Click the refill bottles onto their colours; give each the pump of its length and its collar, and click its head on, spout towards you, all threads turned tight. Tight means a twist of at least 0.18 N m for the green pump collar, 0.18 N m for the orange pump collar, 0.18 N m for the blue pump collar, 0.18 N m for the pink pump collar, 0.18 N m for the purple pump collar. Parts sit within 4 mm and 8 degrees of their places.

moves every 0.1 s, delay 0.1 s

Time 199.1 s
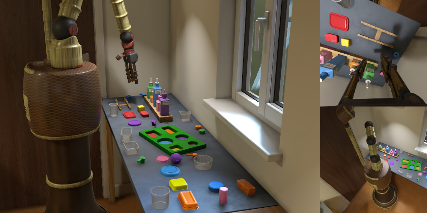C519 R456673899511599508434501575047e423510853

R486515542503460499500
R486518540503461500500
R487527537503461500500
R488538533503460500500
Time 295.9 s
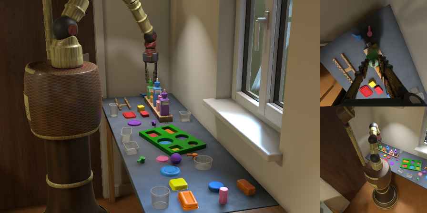C519 R484675907500600501596500471031e439526854

R497498497499502500500
hold
hold
hold
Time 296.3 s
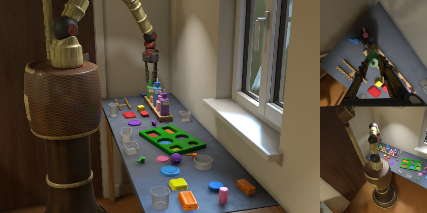C519 R484675907501600500591500460031e439526854

hold
R500498499
hold
hold
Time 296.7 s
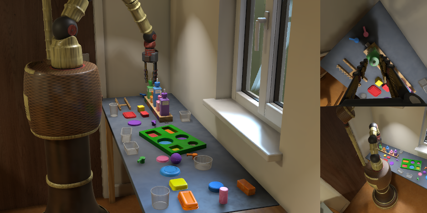C519 R483675907500600500592500460039e439526854

hold
hold
R499498498500476500500
R499498499500452500500
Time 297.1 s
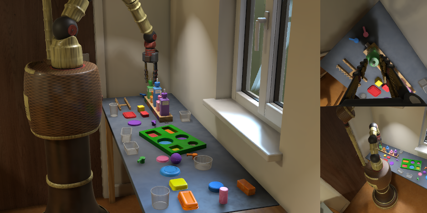C519 R484675907500600500592500460039e439526854

R500498499500442500500
R500498499500441500500
R499498498500441500500
R499498498500441500500
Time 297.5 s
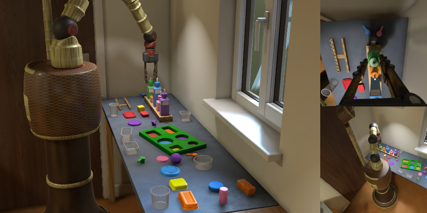C519 R484675907500600500593500536039e439526854

R499498499500441500500
R499498499500441500500
R499498499500442500500
R500498498500442500500
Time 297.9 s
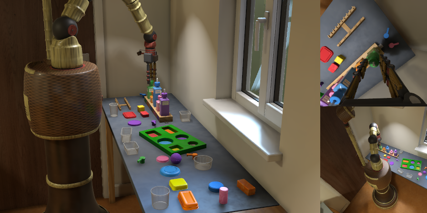C519 R484675907500600500533500595039e439526854

R500498498500441500500
R499498499500441499500
R499498499500441499500
R499498499500441500500
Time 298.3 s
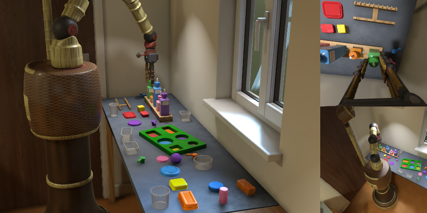C519 R484675907500600500449500586039e439526854

R500498498500441500500
R500498498500441500500
R499498499500442500500
R499498499500442500500
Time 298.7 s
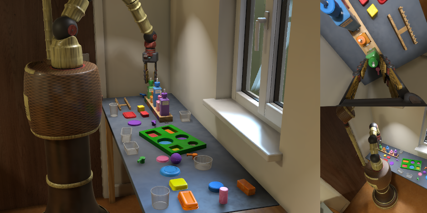C519 R484675907500600500401500516039e439526854

R499498499500441499500
R499498499500441499500
R499498499500441500500
R499498498500441500500
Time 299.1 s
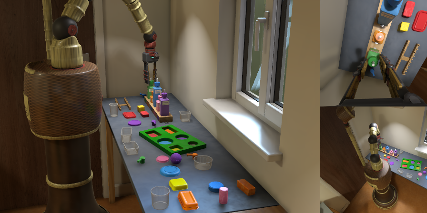C519 R484675907500600500424500435039e439526854

R500499498500441500500
R500499499500442500500
R499498499500442500500
R499497499501445499486
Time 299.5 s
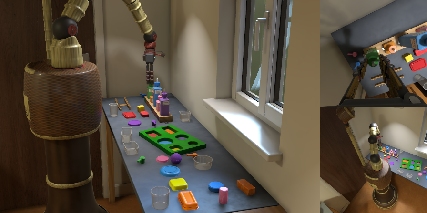C519 R484675907500600500500500400039e439526854

R499498498501465500500
R499498498500487500500
hold
hold
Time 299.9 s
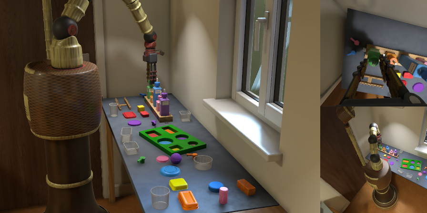C519 R484675907500600500550500414039e439526854

hold
hold
hold
R500498499500500500492
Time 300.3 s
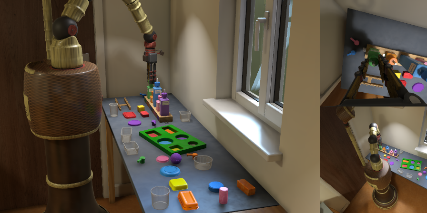C519 R484675907500600500550500414032e439526854

hold
hold
hold
hold
hold
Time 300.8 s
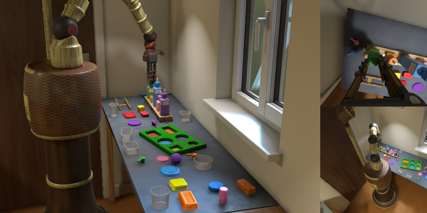C519 R484675907500600500550500414031e439526854

R499498499501524500500
R499498499501548500500
R500498499500558500500
R500498498500559500500
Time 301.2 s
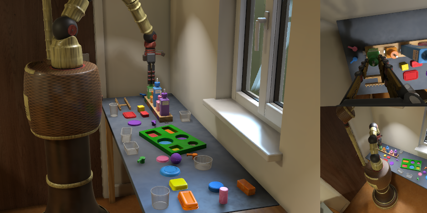C519 R484675907500600500508500400031e439526854

R500498498500559500500
R499498497500559500500
R499498497501559500500
R499498497501559500500
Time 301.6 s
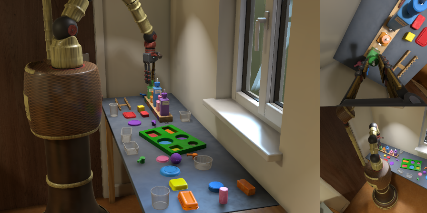C519 R484675907500600500429500430031e439526854

R499498496500559500500
R498498496500559501500
R498498496500559501500
R498498496500559501500
